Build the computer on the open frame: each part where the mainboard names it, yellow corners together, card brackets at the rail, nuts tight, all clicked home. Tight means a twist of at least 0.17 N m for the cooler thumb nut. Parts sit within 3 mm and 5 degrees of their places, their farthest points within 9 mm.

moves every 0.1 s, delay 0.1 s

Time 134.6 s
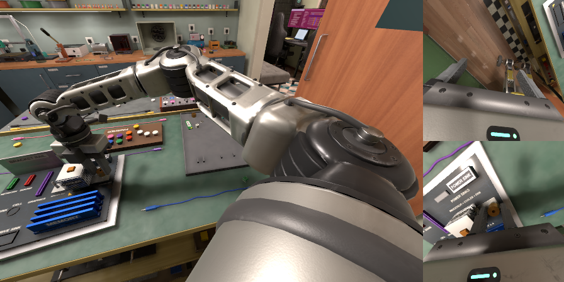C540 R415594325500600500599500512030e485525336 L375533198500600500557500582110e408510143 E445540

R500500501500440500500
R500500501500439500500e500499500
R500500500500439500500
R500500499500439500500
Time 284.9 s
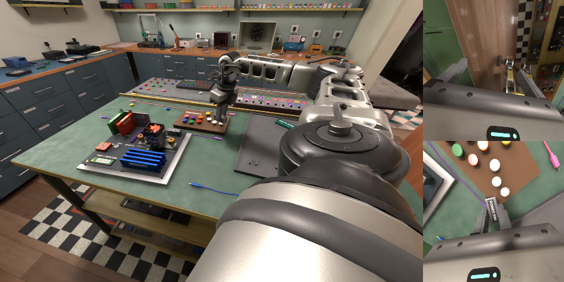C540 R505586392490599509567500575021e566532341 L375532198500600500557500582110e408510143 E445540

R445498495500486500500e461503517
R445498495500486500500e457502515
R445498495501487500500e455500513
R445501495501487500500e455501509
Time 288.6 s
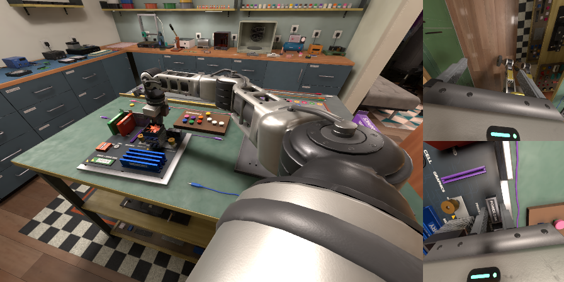C540 R441598385486599502519500598028e512541348 L375532198500600500557500582110e408510143 E445540

R503481501
R512480502500501500500
R523486503500503499521
R536491504500505499500
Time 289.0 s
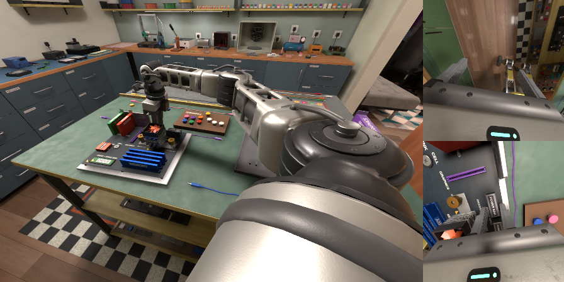C540 R444592386486599503520500598028e514538349 L375533198500600500557500582110e408510143 E445540

R546495505500506499500
R553499506499506498500
R556501507499507498500
R556502507499507499500
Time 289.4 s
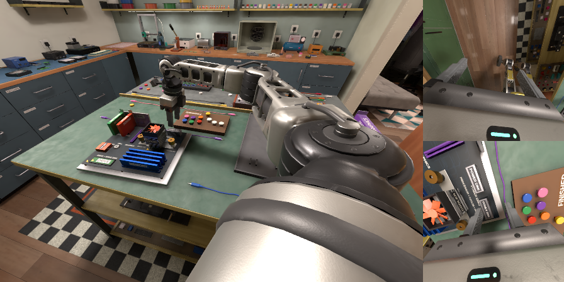C540 R462589388488599504527500596049e531537351 L375532198500600500557500582110e408510143 E445540

R556503506499507499500
R556503507499507498500
R556504507499507498500
R555505507499507498500
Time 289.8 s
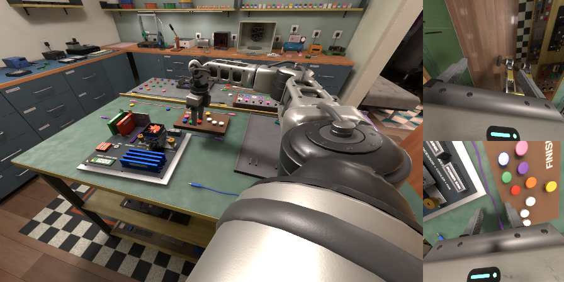C540 R486590391491599504538500593049e550536348 L375532198500600500557500582110e408510143 E445540

R556505507499507498500
R556505506499506499500
R556505506499507499500
R556505507500507498500
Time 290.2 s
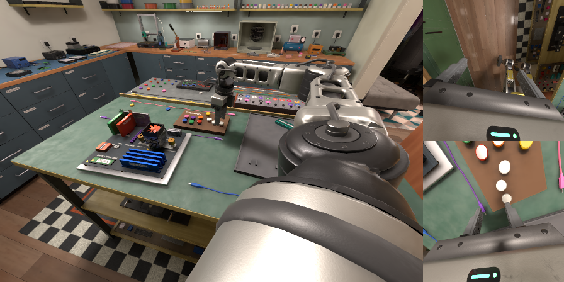C540 R510592394493600503547500588049e565533341 L375533198500600500557500582110e408510143 E445540

R555505507500507498500
R556505507499507498500
R556505507499507499500e517498488
R556505507499507499500
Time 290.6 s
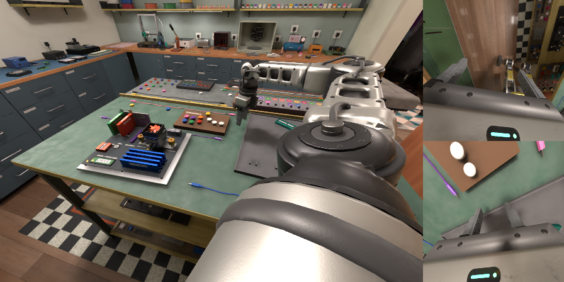C540 R534594397496600503556500583049e575530335 L375533198500600500557500582110e408510143 E445540

R555505507499507499500
R556505507499507498500
R556505507499507498500
R556505506499507499500
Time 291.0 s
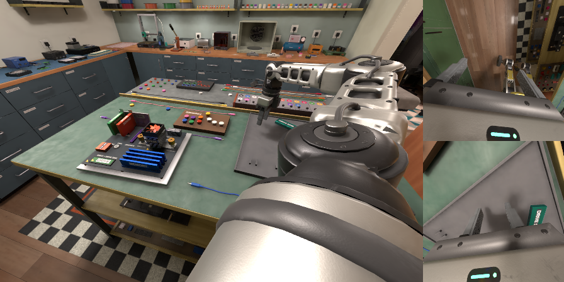C540 R558596400497600502564500577049e579529331 L375532198500600500557500582110e408510143 E445540

R555505506499506499500
R550504506499506499500
R542505506499505499500
R530505504500504499500
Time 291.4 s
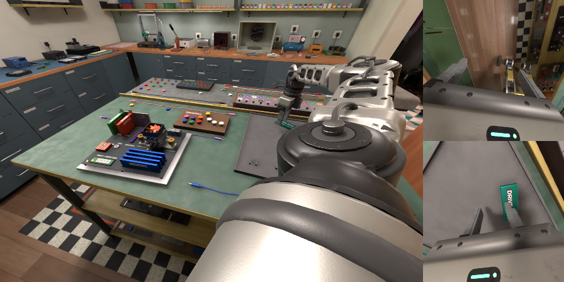C540 R581598403499600500571501570049e578529332 L375532198500600500557500582110e408510143 E445540

R519503503
R509501501500501499500
hold
hold
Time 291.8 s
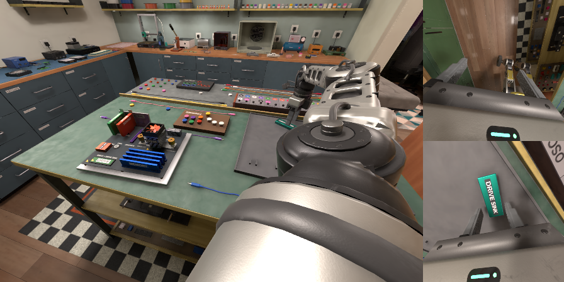C540 R591600404499600500574500567049e574531335 L375532198500600500557500582110e408510143 E445540

hold
R499500502
R498502504
R497508504
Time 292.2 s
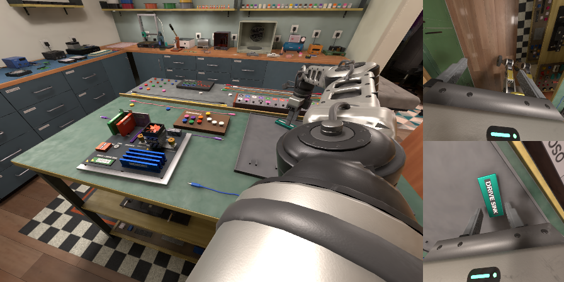C540 R590600405500600500574500567049e574532336 L375532198500600500557500582110e408510143 E445540

R497514504
R498513502
R499508501
hold
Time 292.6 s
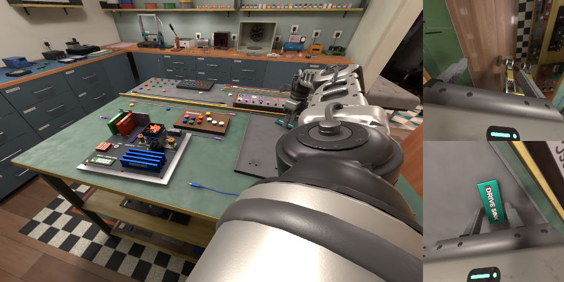C540 R589604406500600500574500567049e570534338 L375532198500600500557500582110e408510143 E445540

R500501500
hold
hold
R500500500500500499460
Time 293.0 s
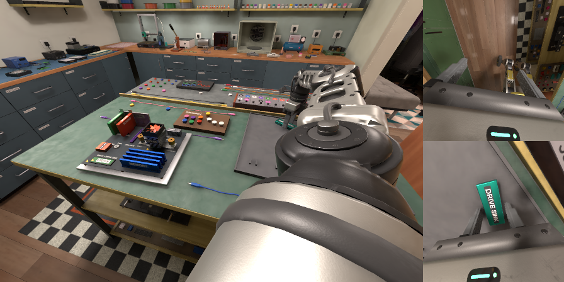C540 R589605406500600500574500567049e570534338 L375532198500600500557500582110e408510143 E445540

R500500500500500499460
R500500500500500500460
R500500500500500501490
R500498500500500500490
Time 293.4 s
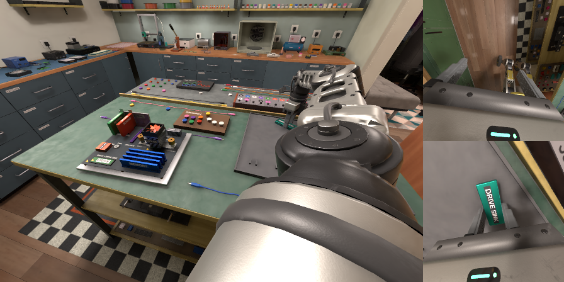C540 R589605406500600500574500567036e570534338 L375532198500600500557500582110e408510143 E445540

R500491500500500500490
R500483500
R499479499
R495480498
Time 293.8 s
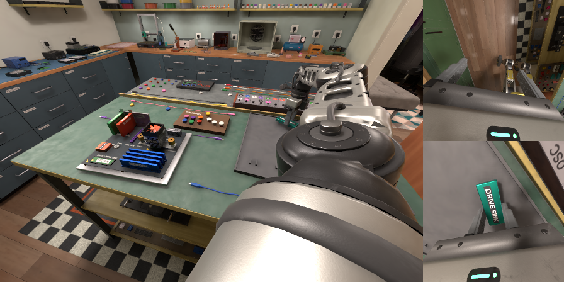C540 R589600406500600500574500567036e571533337 L375532198500600500557500582110e408510143 E445540

R487483496500499500500
R478485493500497500500e518495485
R467487488500496500500
R458489486500496500500
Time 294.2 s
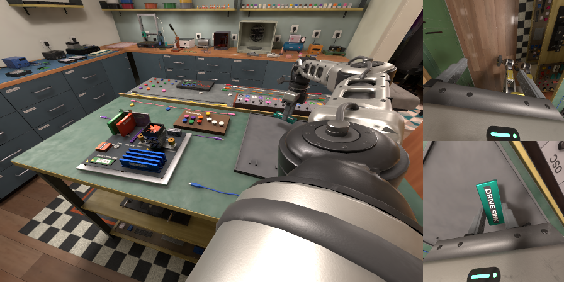C540 R582593404500600501572499569036e577530333 L375532198500600500557500582110e408510143 E445540

R453490484500496500500
R451491484500495501500
R451491483499495501500
R451492483499495500500
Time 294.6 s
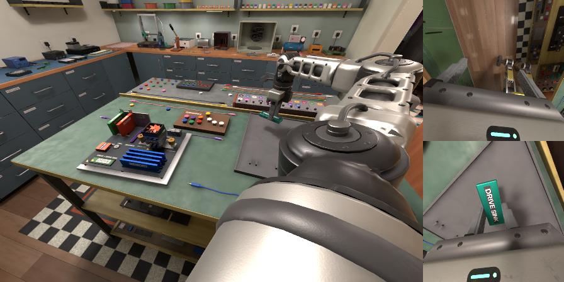C540 R562589397500600501567499574036e583528328 L375532198500600500557500582110e408510143 E445540

R451492483499495500500e497504504
R451492484500495501500
R451492484500495501500
R451492484499495500500
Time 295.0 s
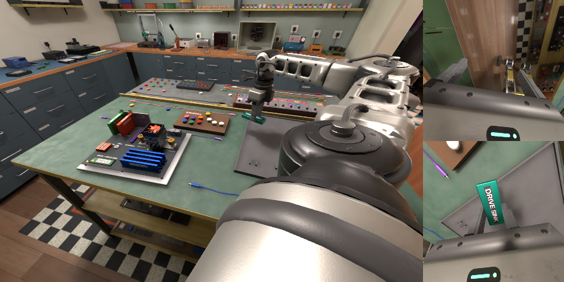C540 R541585390500600501562499578036e582529329 L375533198500600500557500582110e408510143 E445540

R451492484499495500500
R452493484500495500500
R452492484500495501500
R451492483500495501500
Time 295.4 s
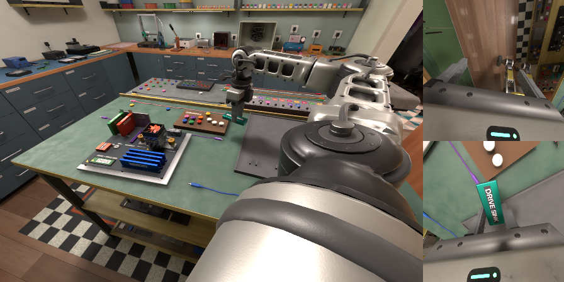C540 R521582382501600501556499583036e576530334 L375533198500600500557500582110e408510143 E445540

R451492484500495500500
R451492484500495500500
R451493484500496500500
R452493484500496500500
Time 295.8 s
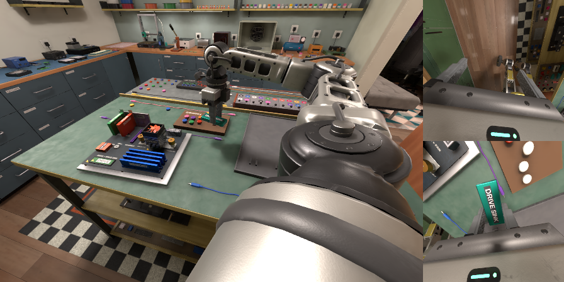C540 R500579375500600501550499587036e565532341 L375533198500600500557500582110e408510143 E445540

R452493484500495500500
R452492484500495501500
R451493484500495501500e460499512
R452494483500495500500
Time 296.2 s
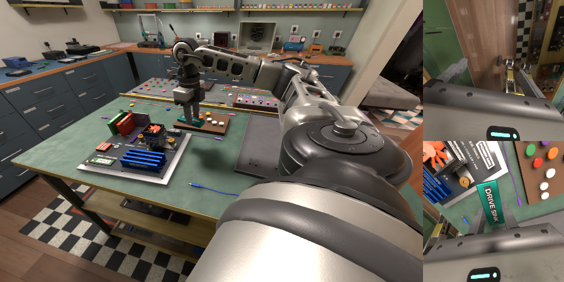C540 R479576368500600501544500590036e549534348 L375533198500600500557500582110e408510143 E445540

R452494483500495500500
R452495484500495500500
R451496484500495501500
R451497484500495501500
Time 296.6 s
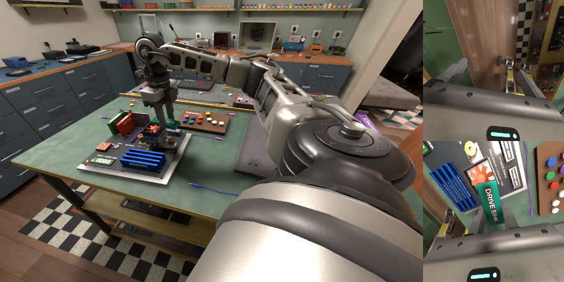C540 R458573361500600500537500593036e530534351 L375532198500600500557500582110e408510143 E445540

R452500484500495500500
R452503484500495500500
R451507484500496501500
R451511484500496501500
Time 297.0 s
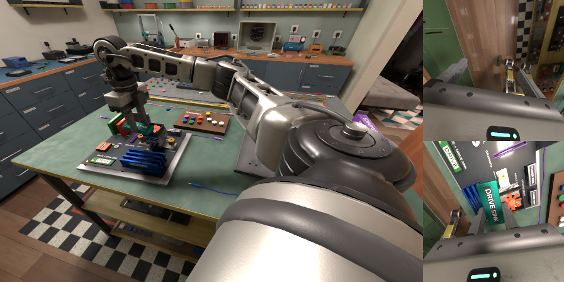C540 R437574354500600500530500595036e510533348 L375532198500600500557500582110e408510143 E445540

R452517483500495500500
R452522484501495500500
R455525485501495501500
R459527486500496501500
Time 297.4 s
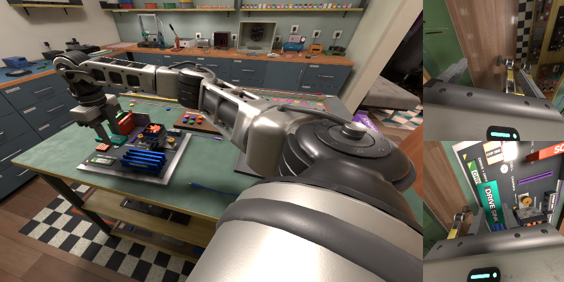C540 R417581347501600500524500597036e490535340 L375532198500600500557500582110e408510143 E445540

R469527490500497501500
R478525493
R489522498501499500500
R496519500500499500500
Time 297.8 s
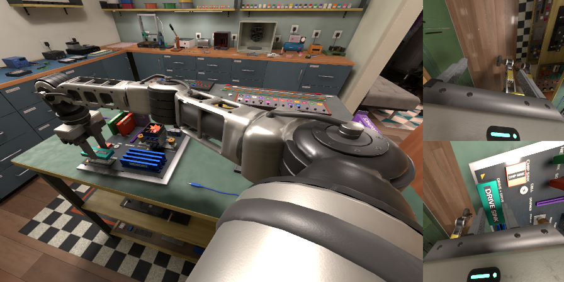C540 R405592342500600500520500598036e476538329 L375532198500600500557500582110e408510143 E445540

R500511500
hold
hold
hold
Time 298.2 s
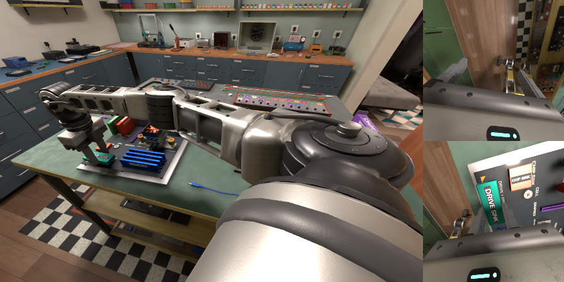C540 R404596342500600500519500598036e475540327 L375532198500600500557500582110e408510143 E445540

R500503501
R501506502
R501508501
R500507500
R500505500
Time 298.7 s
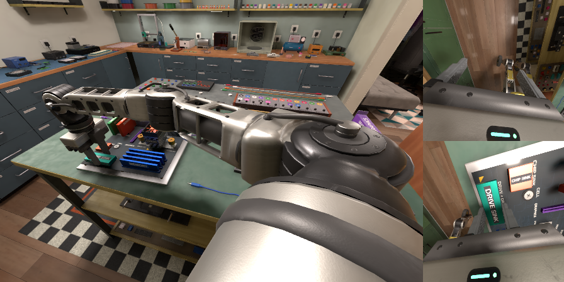C540 R405598343500600500519500598036e475541327 L375532198500600500557500582110e408510143 E445540

R500505500
R500508500
R500512500
R501516500
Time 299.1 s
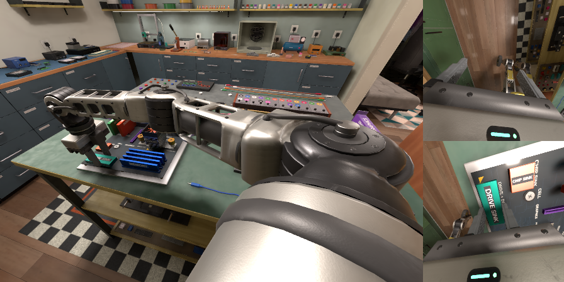C540 R404599343500600500519500598036e474542327 L375532198500600500557500582110e408510143 E445540

R501519500
R501520500500500499500
hold
hold
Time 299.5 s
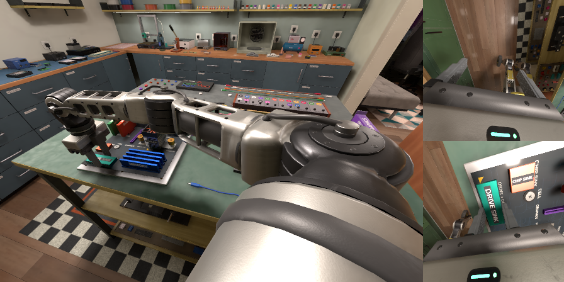C540 R404600343499600501519500598036e474542327 L375532198500600500557500582110e408510144 E445540

R501511500
R500503500
R500501500
R500500500500500499510
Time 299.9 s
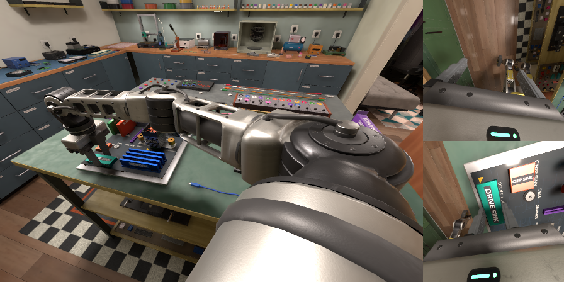C540 R404599343499600501519500598036e475542327 L375532198500600500557500582110e408510143 E445540

R500500500500500499507
hold
hold
R500498500
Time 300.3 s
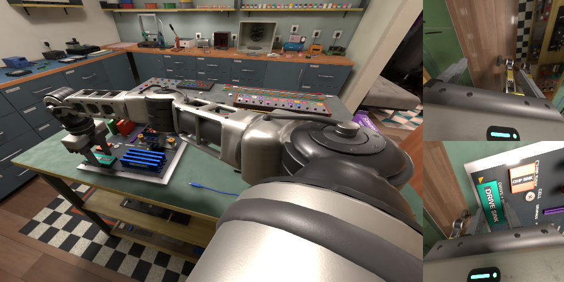C540 R404600343500600501519499598043e475542326 L375532198500600500557500582110e408510143 E445540

R500493500
R501486500
R505480502500501500500
R510477504500502501503
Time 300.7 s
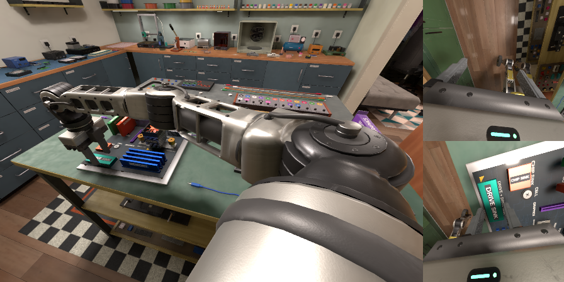C540 R405595343500600501519499598043e475540327 L375532198500600500557500582110e408510143 E445540

R520475509500504501500
R530473514500506501500
R539474517500508501500
R544475518500509501500
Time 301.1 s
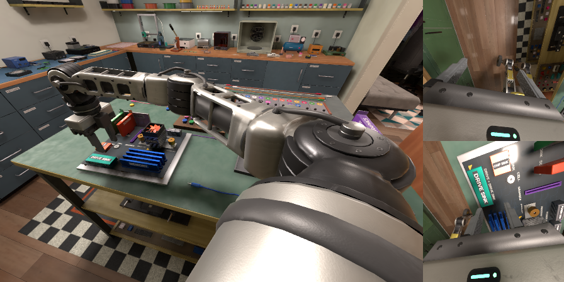C540 R415584347498600501526499597046e485537336 L375532198500600500557500582110e408510143 E445540

R547477519500510501500
R548480519500510501500
R548486518500510502500
R548491517500510501500
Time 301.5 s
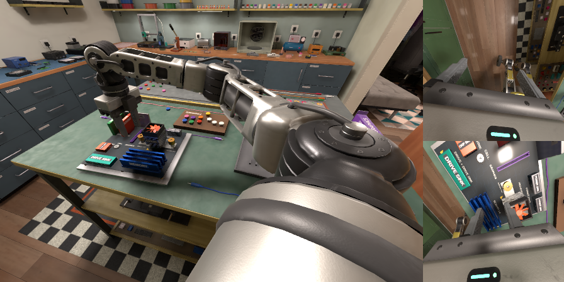C540 R435575355496600502540500592046e505534347 L375532198500600500557500582110e408510143 E445540

R548494516501510501500
R548496516501510501500
R549498515500510501500
R549499515500509501500
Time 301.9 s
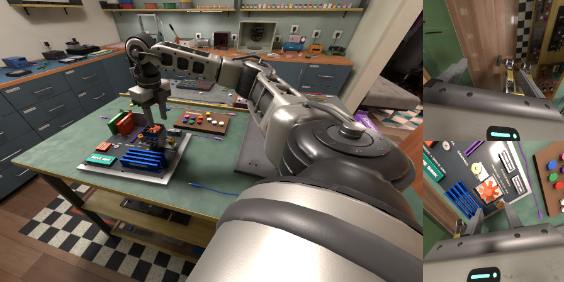C540 R455573363494600504553500585046e526534351 L375532198500600500557500582110e408510143 E445540

R549500514501509501500
R549500513501510501500
R549500513501510501500
R549501513501510501500
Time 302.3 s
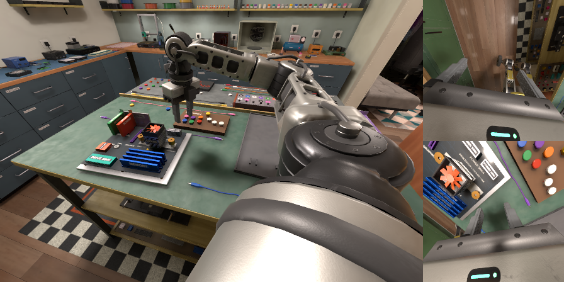C540 R477572369493600506565500576046e546534349 L375532198500600500557500582110e408510143 E445540

R549502512501510501500
R549501511501510501500
R550501510501510501500
R550501509502510501500
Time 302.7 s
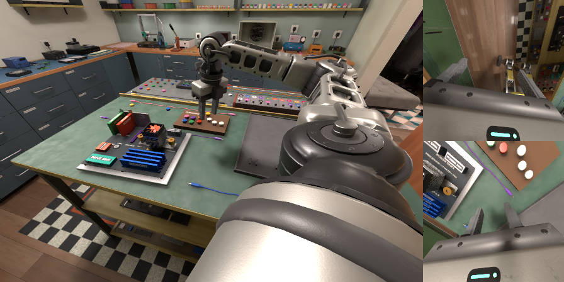C540 R498573374492599509575500566046e565532341 L375532198500600500557500582110e408510143 E445540

R550502508502510501500
R550502508501510501500e532497473
R550502508501509501500
R550501508502510500500
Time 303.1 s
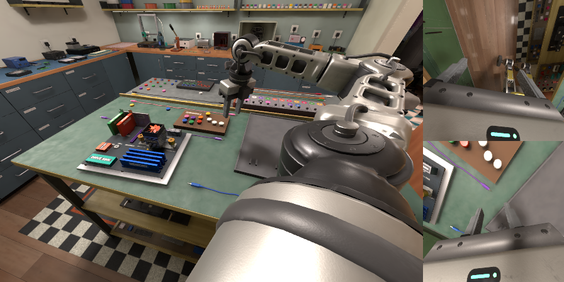C540 R519574378492599513584500554046e580529330 L375533198500600500557500582110e408510143 E445540

R551502506502510500500
R550502505501510500500
R550501505501510501500
R551501505502510501500
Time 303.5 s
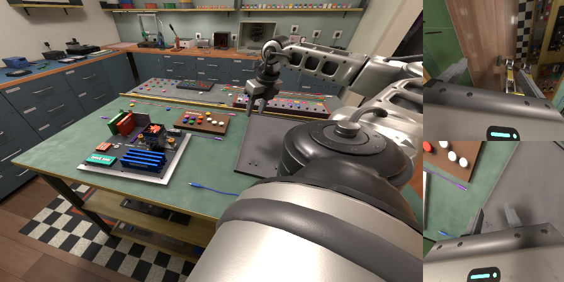C540 R541574380493598516591500541046e590527318 L375533198500600500557500582110e408510143 E445540

R551501504502510500500e514503475
R551502503502510500500
R550502502502510500500
R551502501502510500500
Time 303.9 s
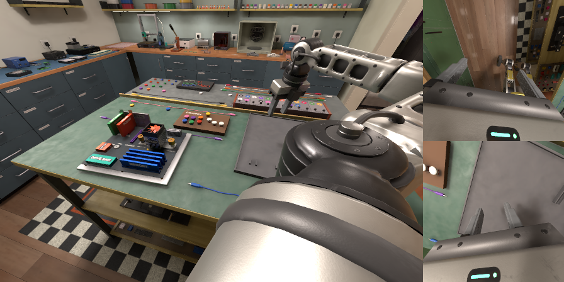C540 R563575382495598520596500527046e596528308 L375533198500600500557500582110e408510143 E445540

R551501501502510500500
R551501500502510500500e505502486
R550502500502510500500e504503488
R550502499502510500500e503503491
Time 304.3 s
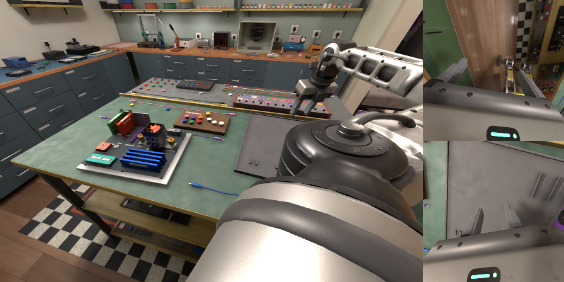C540 R585575382497597523599500512046e599527300 L375532198500600500557500582110e408509143 E445540

R551501498502510500500e503504492
R551501497502510500500
R550502497502510500500
R551502496502510499500
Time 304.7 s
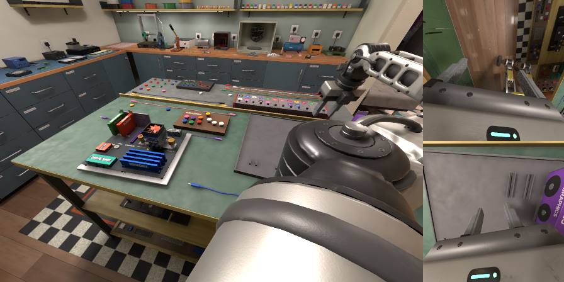C540 R607577382500597526600501497046e601529296 L375533198500600500557500582110e408510143 E445540

R551501496502509499500
R551501495502509499500
R550502495502510499500e498504509
R549501495501510499500e495504514
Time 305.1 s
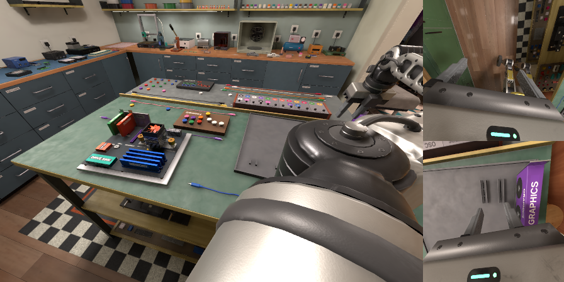C540 R629577380505596528599500483046e601529297 L375533198500600500557500582110e408510143 E445540

R544501495501509499500
R539501495502507499500
R528501496501505499500
R517501498501504499500
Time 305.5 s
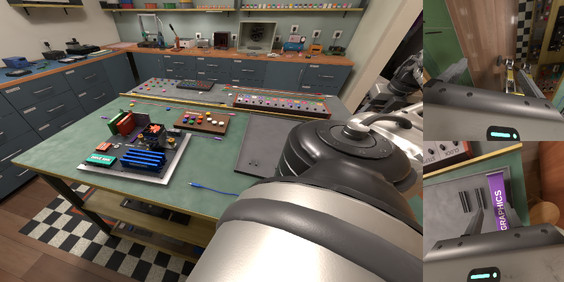C540 R647578378508595529596500472046e598530304 L375533198500600500557500582110e408510143 E445540

R507500499
hold
hold
hold
